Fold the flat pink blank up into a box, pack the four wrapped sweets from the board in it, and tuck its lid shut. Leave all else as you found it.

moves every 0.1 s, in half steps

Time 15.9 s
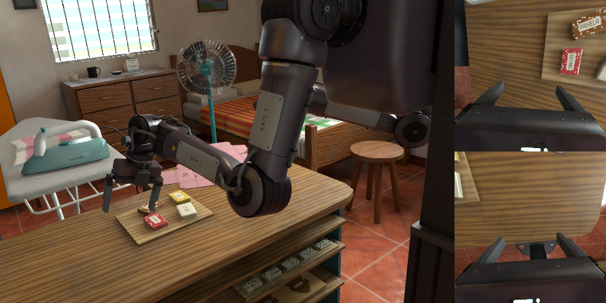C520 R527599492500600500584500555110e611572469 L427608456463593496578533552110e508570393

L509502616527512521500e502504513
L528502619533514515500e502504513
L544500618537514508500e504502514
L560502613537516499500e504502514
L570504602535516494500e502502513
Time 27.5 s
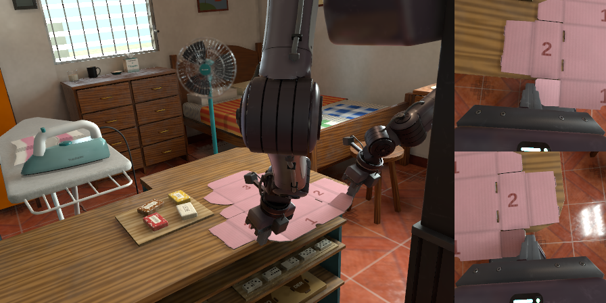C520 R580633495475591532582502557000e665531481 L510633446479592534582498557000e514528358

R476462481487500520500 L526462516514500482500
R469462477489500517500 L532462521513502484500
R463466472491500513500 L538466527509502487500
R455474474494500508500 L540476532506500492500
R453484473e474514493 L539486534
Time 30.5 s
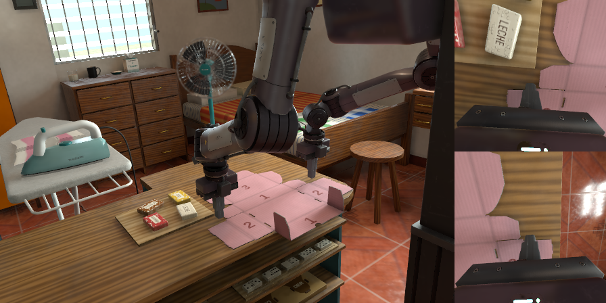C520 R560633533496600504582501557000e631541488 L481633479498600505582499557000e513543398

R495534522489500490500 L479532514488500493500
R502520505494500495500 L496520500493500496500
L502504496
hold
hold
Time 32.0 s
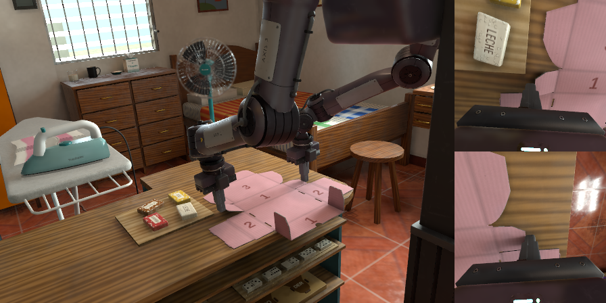C520 R555636534504600503582495557000e619539492 L485630484509599506581489557000e515543408

L533472519515500481500
L544476528513500484500
L556484536512500495500
R494500495 L563496540511498506500
L549502535510496512500
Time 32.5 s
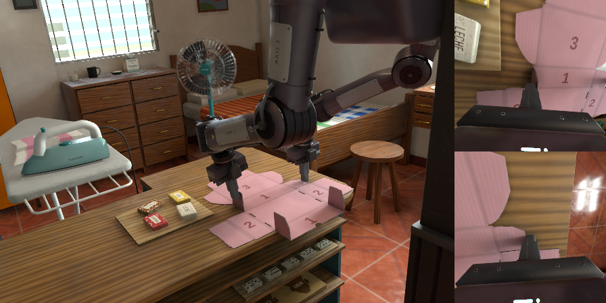C520 R555636534504600503582495557000e619539492 L495625491515598515580479556000e522544408

L544514532510498512500
L537528528505498512500
L531536523502498514500
L521540516497500514500
L514536507494500511500
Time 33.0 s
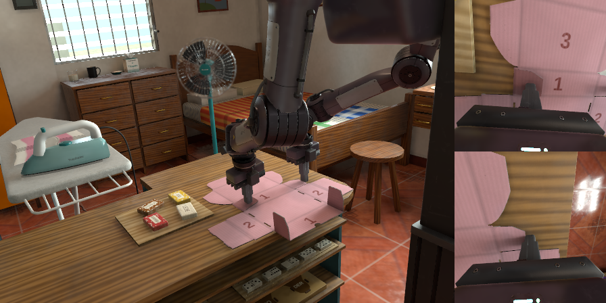C520 R555636533504600502582495557000e619539492 L505634499501599517582489557000e520544407

R495500493 L505520503496500507500
R489498490 L505514496
R488492489497498505500
R488484489494498508500
R488476489490498515500
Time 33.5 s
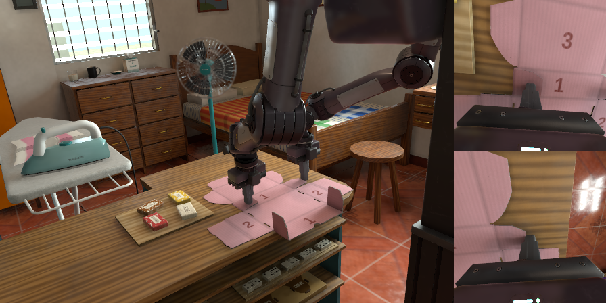C520 R555635533503600501582497557000e619539492 L505634499499599516582492557000e518544409

R484472487487498520500
R482470486484500521500
R480470483484500521500
R470472475487498520500
R460478468489498517500
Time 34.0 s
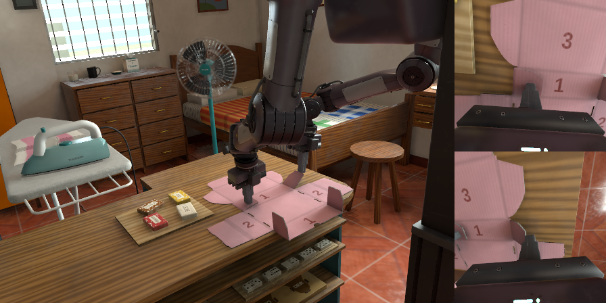C520 R551626531485598489580519556000e621541488 L505634499499599516582492557000e518544409

R447484459498500512500
R444494457507502508500
R450500462512502507500
R456512468513502505500
R462528473515502501500
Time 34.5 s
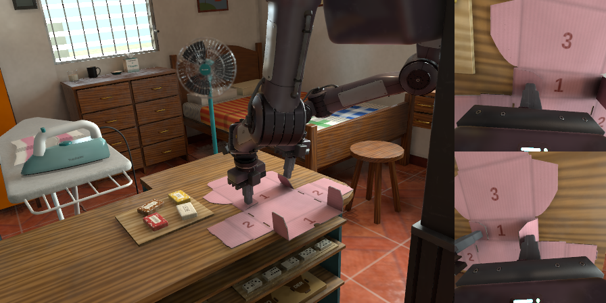C520 R537627521479598497580519557000e621542483 L505634499499599516582491557000e519544409

R466538478515502497500 L505510496501500498500
R477540483513500493500 L501490494503500495500
R489532492509500491500 L495466488505500491500
R503496499503500499500 L479448480505500494500
R513464505496498507500e522500500 L471450465501500498500
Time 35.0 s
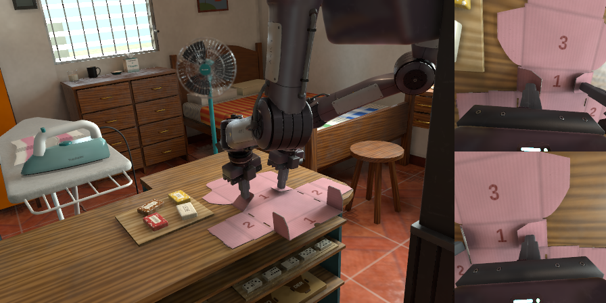C520 R533632518482598505581512558000e617542484 L502627496504598519581486556000e521544404

R527448514499486506500 L484472435493500505500
R540450519504472502500 L503494416485500510500
R550468508505472496500 L509502439487500507500
R555484495504478493500
R556492489501480494500 L499500497
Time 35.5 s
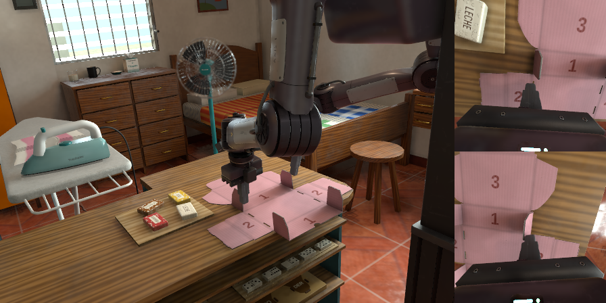C520 R545623520483598503567510574000e629541485 L501625483499599512582494557000e522543394

R552494487501482494500
R532496490
hold
R501498498
hold
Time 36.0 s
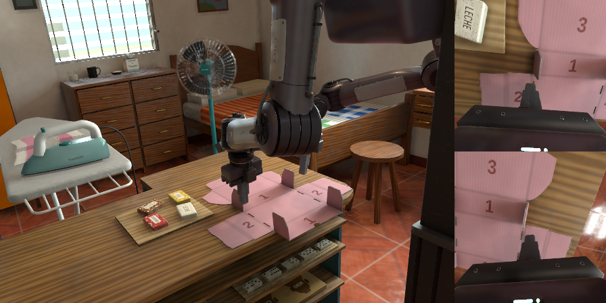C520 R550622519485599502563508578000e634541484 L501625483499599511582494557000e522543394

hold
R501500498
L500500500
L500502500
hold
hold
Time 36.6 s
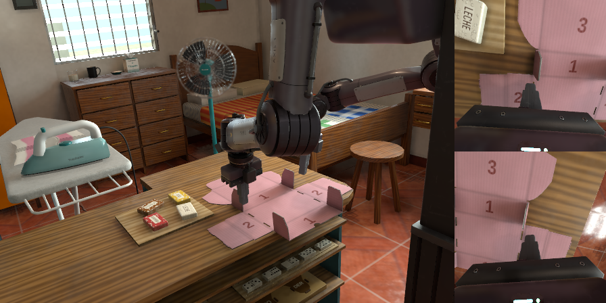C520 R550622519485599502563508578000e634541484 L501625483499599511582494557000e521544394

hold
R497484471501484498540 L512502499499500502540
R497470446502468496540 L526506502497500501540
R512472439502462496540 L538508504497500501540
R532482442502462496540 L545508505497500501540
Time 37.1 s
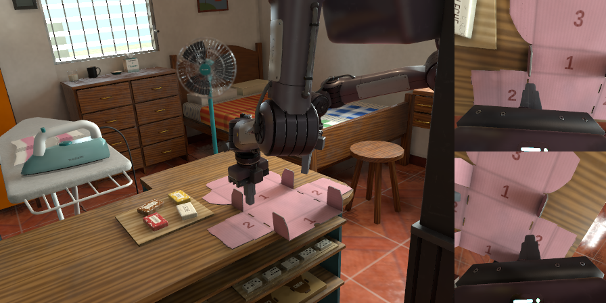C520 R551617508487599500544506590002e636541482 L507627484498600510582496557002e521544395

R543490444502462496540 L547510505497500501540
R542496445503462499540 L549510505497500501540
R540500446501462498540 L549510505496500500540
R536502449502462496540 L548510507496500500540
R529504459502462496540 L545510505497500501540
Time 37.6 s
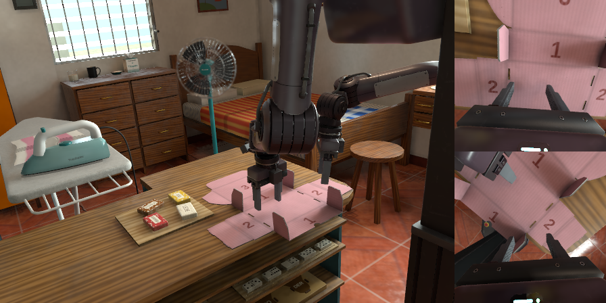C520 R562617494489599498509503600074e647539482 L520630486498600506582498557074e522544398

R524510467502462496540 L541510503497502501540
R517516475504464497529 L535508502497502501529
R511524483504464497500 L527506505
R507530490502462496500 L521514507497500501500
R503534495502462496500 L515522506496500503500
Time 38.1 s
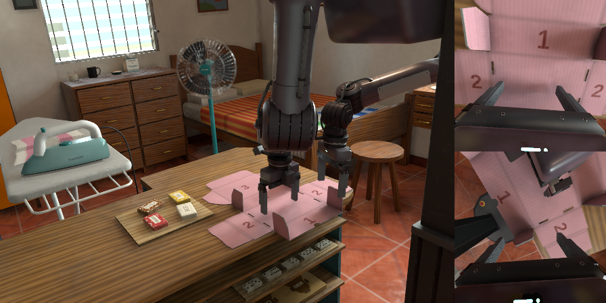C520 R565623489493600497473501596110e648537488 L528633488497600503582501557110e523544402

R501536498502464496500 L509520505
R498534499502464496500 L504514500
R498526499503462499500 L502512496
R497518501503464499500 L502516492
R494510511501478498500 L502518492
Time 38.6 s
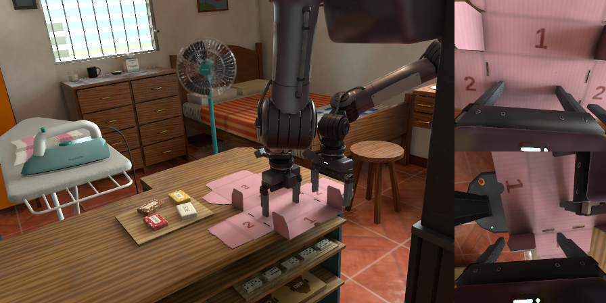C520 R565630489496600498443500582110e643536494 L529635488497600504582500557109e523544404

R486500518 L503520490
R489490517 L503522490
R491484513 L503524490
R490478515504502502500
R486476518505502503500
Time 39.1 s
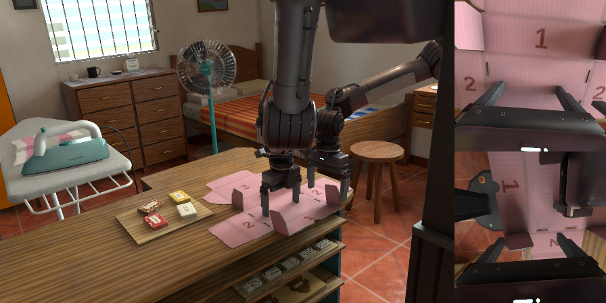C520 R563627492497600498441500581110e640536495 L529636488497600504582500557109e523544404

R484474521504502505500
R482472526506502505500 L504526488
R480472530508502506500
R475472534510502507500
R471478541511504508500 L502524488496500503500
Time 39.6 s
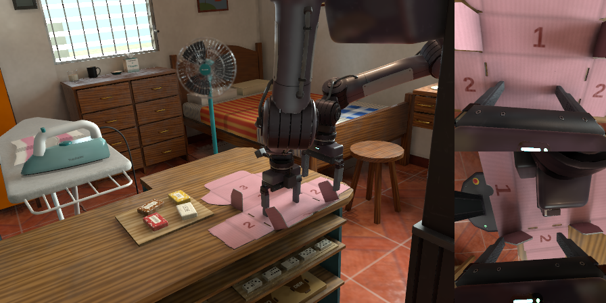C520 R559620498493600502442494581110e640535497 L529636489497600505582500557109e523544405

R470484545513504509500
R468494549511502508500
R469506547510502507500
R472514544
R480516534
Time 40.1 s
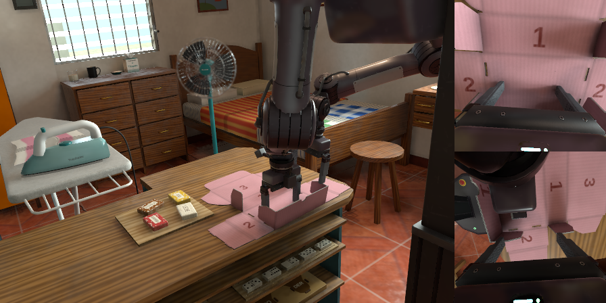C520 R551619509489599507443488581110e636534500 L529636489497600504582500557109e523544404

R489514521
hold
hold
hold
R485504524503498499500
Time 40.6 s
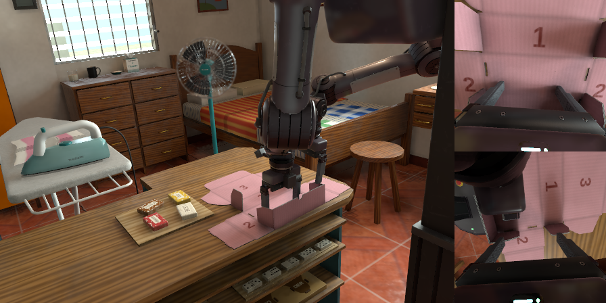C520 R549619510489599507443488581110e634534501 L529636489497600504582500557109e523544404

R465504549501496498500
R451512572501498498500
R456524558494496495500
R474542532490498493500
R495556506489500492500
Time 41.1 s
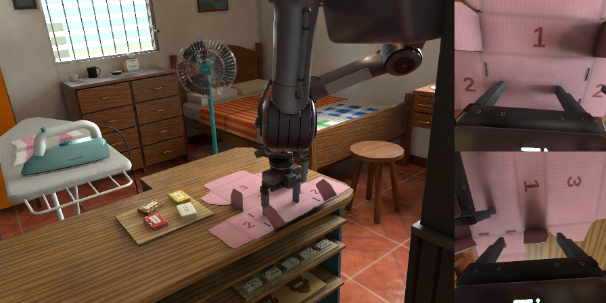C520 R540627523495600500440497580110e616532505 L529636489497600504582500557109e523544404

R510540489491500495500
R515510481
R516492483498500499500
R511482488497500496500
R511478488496500495500
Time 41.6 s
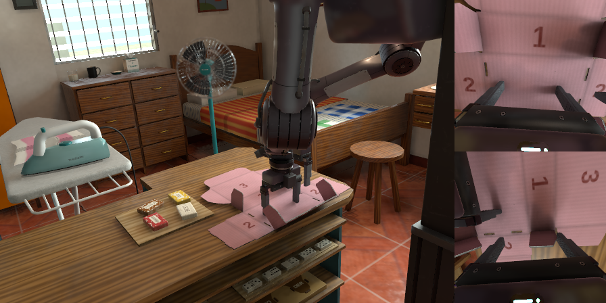C520 R543627520498600496440502580110e615533504 L529636489497600504582500557109e523544404

R513476484492498494500
R517472480489498492500
R520470474486500488500
R526470468486500488500
R528474463487498491500
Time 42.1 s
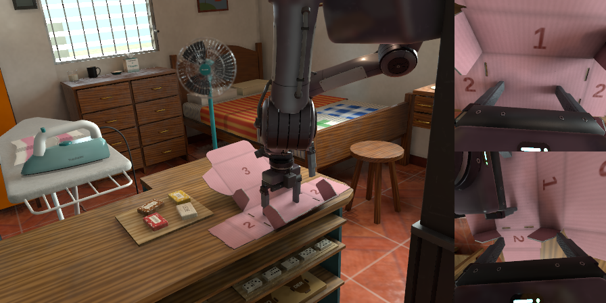C520 R547619515505599487440513579110e614532503 L529636489497600504582500557109e523544404

R534484457
R539494452
R540504449
R539512452499500497500
R533518459502500501500
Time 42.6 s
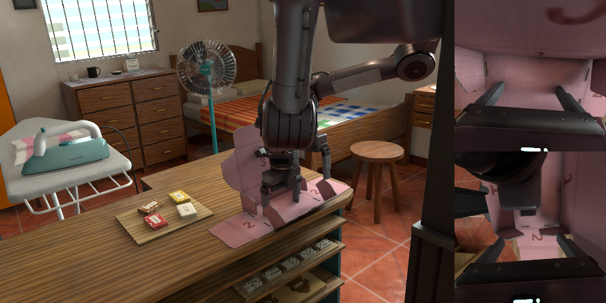C520 R555618504505599487440514579110e623536499 L529636489497600504582500557109e523544404

R526520468504500505500
R516514482506500505500
R508510493505500503500 L502520488
R496506507505500503500 L497496492497496501500
R487502516508502506500 L491464495500494500500
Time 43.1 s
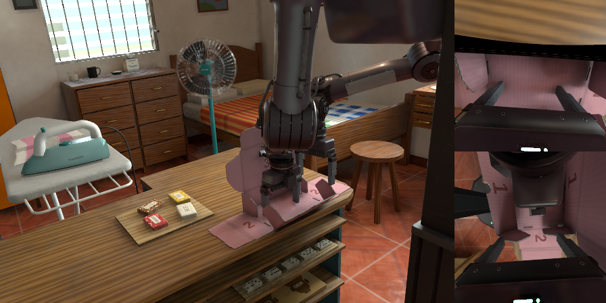C520 R556620502499600493439505579110e631537497 L529634488497600503581500558110e523544404

R483504523510502507500 L487422500
R483506523511502506500 L486408493500498500500
R491510513 L491440491
R498512504504500502500 L496478495
hold
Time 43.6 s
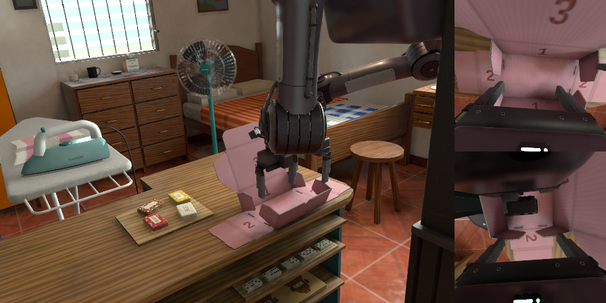C520 R553619506496600498440499580110e631536498 L526619487497600504580500559110e525544397

hold
hold
R505512496500500500460 L496498495500500500460
R505516496500500500460 L477484479500500500460
R503520495499500497460 L455472461500500500460
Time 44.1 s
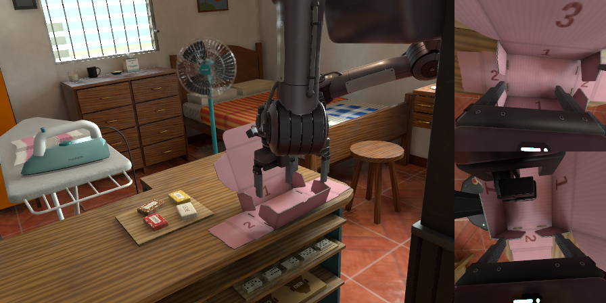C520 R553619507495600498440498580097e632536499 L523617485497600504580500559099e525544395

R504522493499500497460 L437480449500500500460
R503520495499500497466 L432500449500500500460
R504516497 L452534463500500500465e490496481
L476562481
L490572493
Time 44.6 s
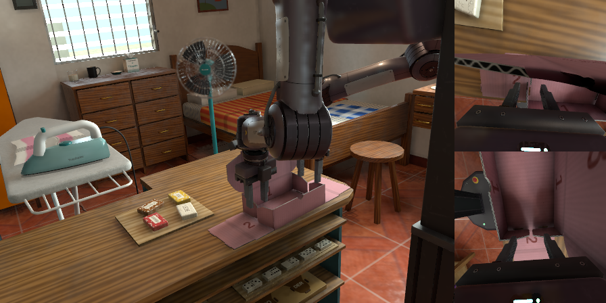C520 R553621506497600498439500580056e631536498 L510625475498600504580500559042e524543388

L499566497
L501550498
L501530498
L501514498
hold
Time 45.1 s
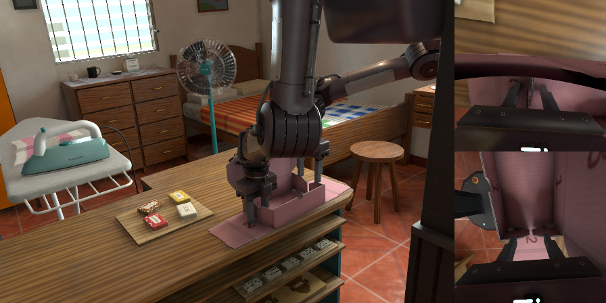C520 R553621506496600498439499580056e631536498 L510635475497600504580500559042e521543391

hold
hold
L503504499500500500460
L503508499500500500460
L503506499500500500460
L501502498
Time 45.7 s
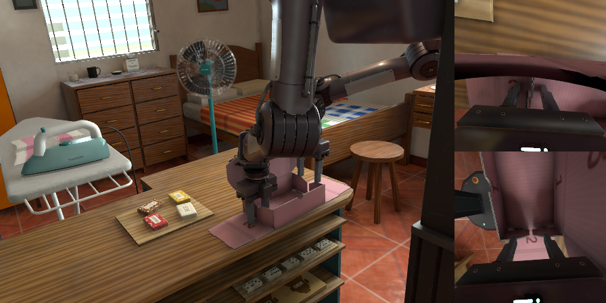C520 R553621506496600498439499580056e631536498 L510635475497600504580500559034e521543392

hold
L503502499500500500473
hold
hold
R505490498502508496472
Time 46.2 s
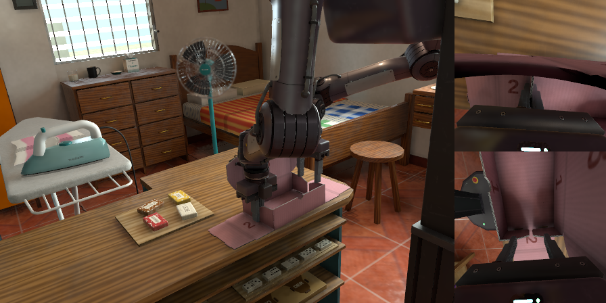C520 R553621506496600498439499580056e631536498 L510635475497600504580500559003e521543392

R510474498504518493500
R518478509502526496500 L501502498
R529492522501532498500
R534502529500536500500 L501506498
R533504528500536500500 L502508496
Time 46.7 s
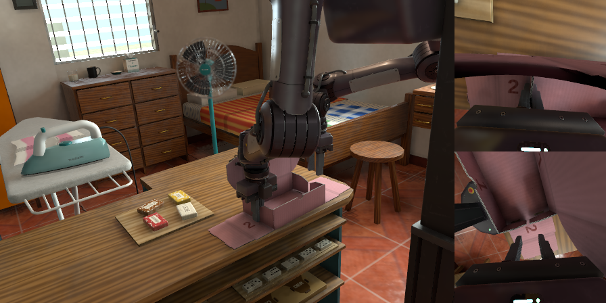C520 R560618511499600500465500594028e634537496 L510635475497600504580500559003e521543392

R534504529500536500500 L502512496
R532504530500536500500 L503516495
R531506527500536500500
R533506528500536500500
R532508526500536500500
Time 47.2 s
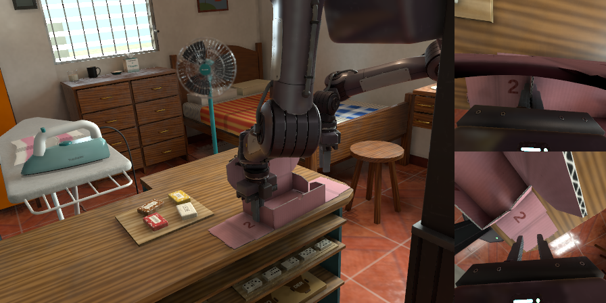C520 R569620519499600500499500600028e641537493 L510635475497600504580500559003e521543392

R528510524500534500500
R526514523500534500500
R525516522500536500500
R523518521501536498500
R524518519501536498500
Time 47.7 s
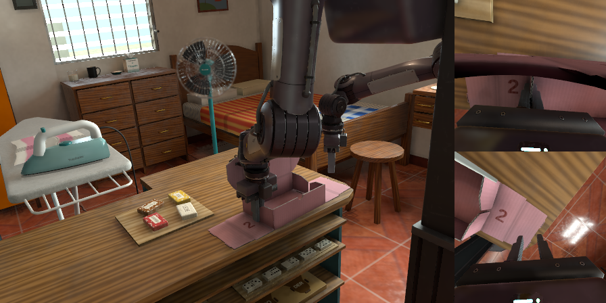C520 R575624524500600500529500596028e644537491 L510635475497600504580500559003e521543392

R524518519500536500500
R524520519500536500500e508500497
R522520518500534500500
R521520520500534500500
R519522515500536500500
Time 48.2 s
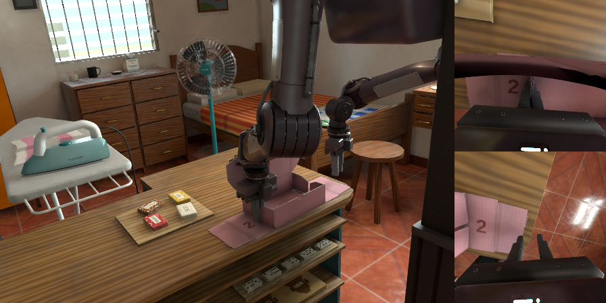C520 R582630530499600499562501579028e645537489 L510635475497600504580500559003e521543392

R517524511500536500500
R510528503500534500500
R503530495500532500500
R491520486502520501500
R485504485502506501500
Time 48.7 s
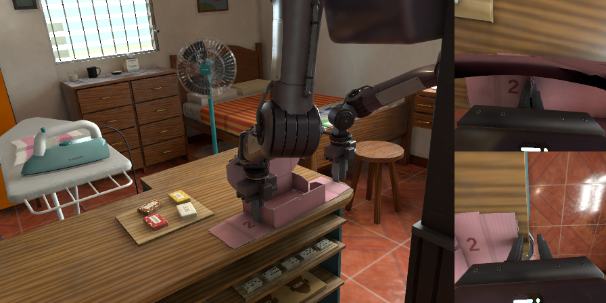C520 R583636530499600500580501560027e644539486 L510635475497600504580500559003e521543392

R486494488495500506500
R488488489489498512500
R486482488486498518500
R486482488485498519500 L505516496
R484482487483498523500
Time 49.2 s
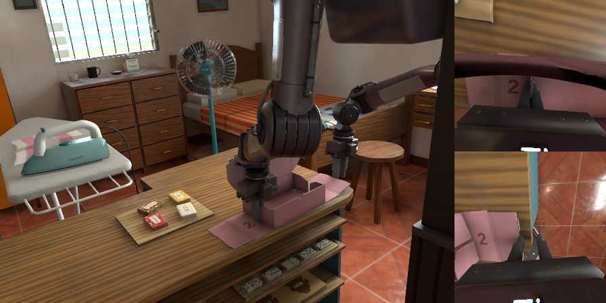C520 R583633529488599490579516559027e644539485 L510635475497600504580500559003e521543392

R481480485483500525500
R472478485484500521500
R458478485486498518500
R446478483490498515500
R434482479492498511500
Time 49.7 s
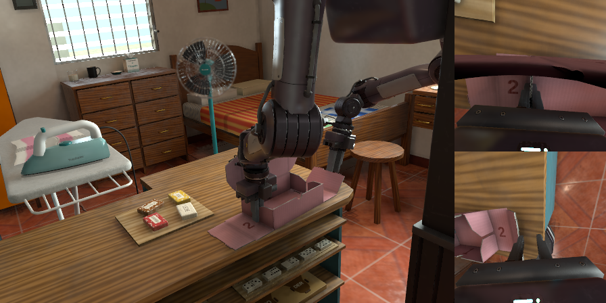C520 R576626528472594480575534557028e641539487 L510635475497600504580500560003e521543392

R429494476495500506500
R439500486
R467514494504500497500
R489530503508500493500
R499536502510500489500
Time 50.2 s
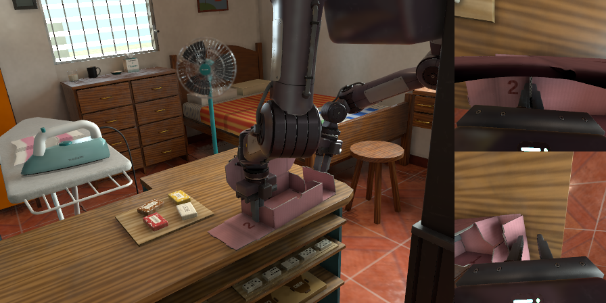C520 R565631526475595481576531557028e634540487 L510635475497600504580500560003e521543392

R496528498508500489500
R493506492500500500500
R489484487491500513500
R480466483490500524500
R471458478492504528500
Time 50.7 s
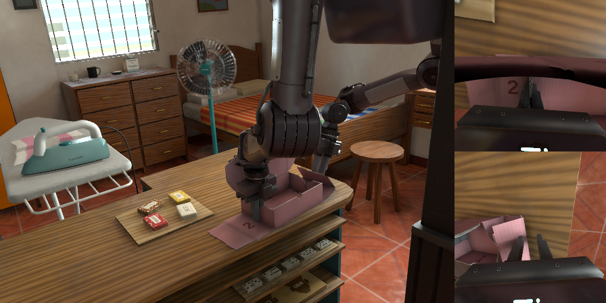C520 R563628524467592479573539555028e634541486 L510635475497600504580500560003e521543392

R463458472500506525500
R456462468510508519500
R451470468521510511500
R451478470529510506500
R452490470533510502500
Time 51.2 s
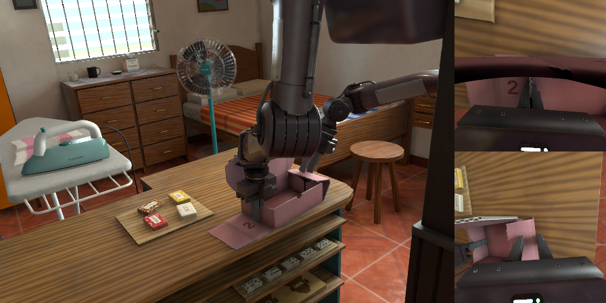C520 R551620517455589497573539556029e641542473 L510635475497600504580500560003e521543392

R458498473536510496500
R465510477539508495500
R474524482539508495500
R486532488539506494500
R497536494539504494500
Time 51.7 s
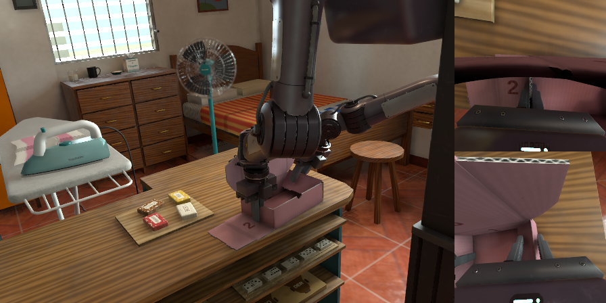C520 R544625512461586532579514559029e645542470 L510635475497600504580500560003e521543392

R506538501539502495497
R509534505535500498500
R509520505523500499500
hold
hold
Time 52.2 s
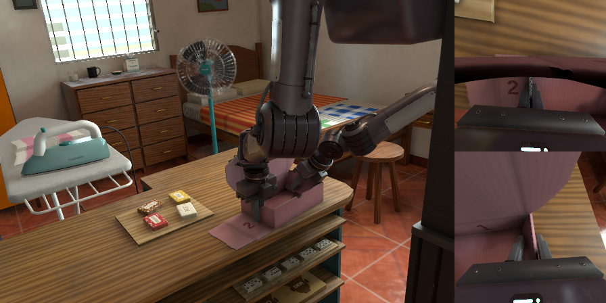C520 R544630512462578549580501560027e641543470 L510635475497600504580500560003e521543392

hold
hold
hold
hold
R501498512499494497473
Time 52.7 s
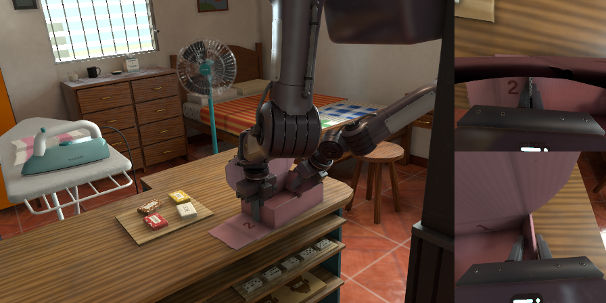C520 R544630512461578549579501561026e641543470 L510635475497600504580500560003e521543392

R496492520499490497500
R495490522501492498500
hold
hold
hold
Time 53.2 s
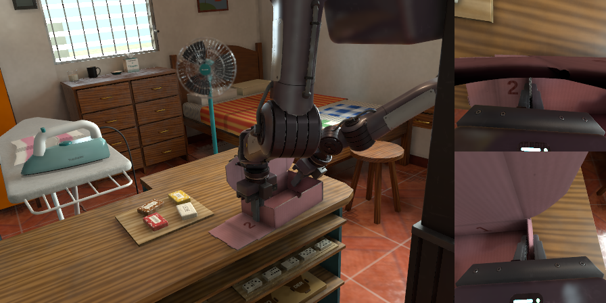C520 R544629515460579546576501565011e642542473 L510635476497600504580500560003e521543392

hold
hold
hold
R497498501
R497496501
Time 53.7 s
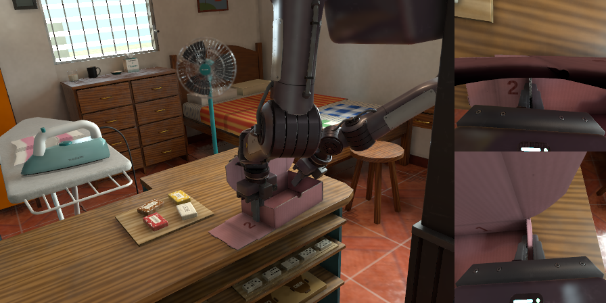C520 R544629515460579546576501565009e642542473 L510635476497600504580500560003e521543392

R497494501
R497492501
R496490500
hold
R497492501
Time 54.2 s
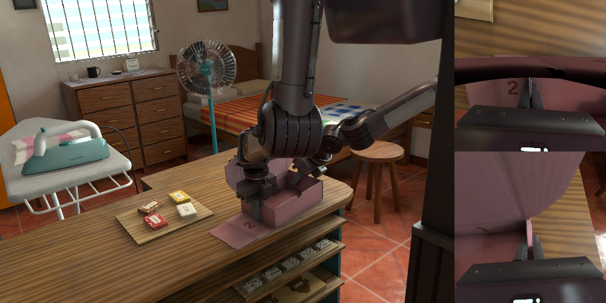C520 R544628515461579547576499565009e642542473 L510635476498600505580499560003e522543392

hold
hold
hold
R498512499498500504506
R498528499
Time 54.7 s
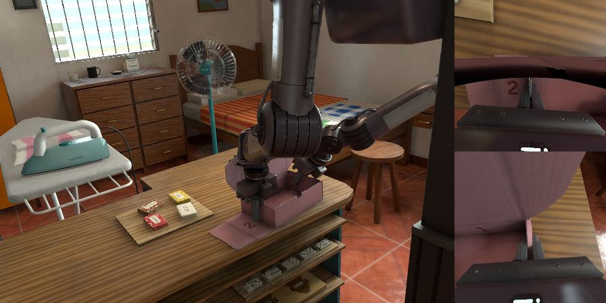C520 R544629516460579546576501565009e642542473 L510635476497600504580500560003e521543392

R499530497
R500532496
R501532494498502499506
R504530493
R505528491 L504516493
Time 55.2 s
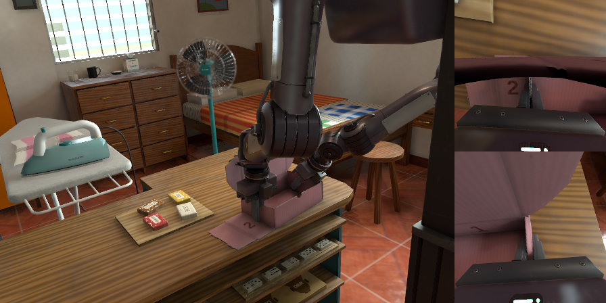C520 R543632516459578548577501564010e640543472 L510635476497600504580500560003e521543392

R505526491
R505526491
hold
hold
hold
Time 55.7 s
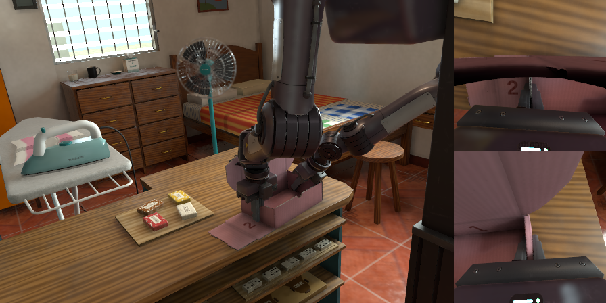C520 R544633516460579547577501564009e639543472 L510635476497600504580500560003e521543393

R503526490
R506530489
R506534489
R506536489
hold
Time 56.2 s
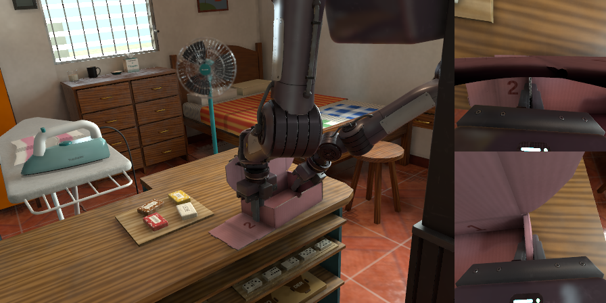C520 R544634516461580546577501564010e638543472 L510635476497600504580500560003e521543393

hold
R506520489504498502490 L501506494500494500525
R506512489 L499494497500486500500
R506510489 L499468497
L497436496502496501500
